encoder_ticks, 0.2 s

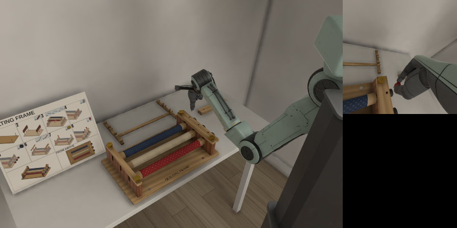R joints -43 19 100 -24 -89 36, 564 350 990, 1 1 -100, 100 0 1, 1, tips 19 43 148, 21 72 150, 8 54 75, -13 51 68. Torso joints 744. Base. Camera -599 397 1871, 77 4 -63, 8 -100 4
1564,2265,3184,1774,1036,2461,1,19,43,148,21,72,150,8,54,75,-13,51,68,744,0,0,2048

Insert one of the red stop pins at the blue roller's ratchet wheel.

1547,2255,3183,1769,1033,2477,0,21,57,144,23,58,146,8,54,75,-13,51,68,744,0,0,2048
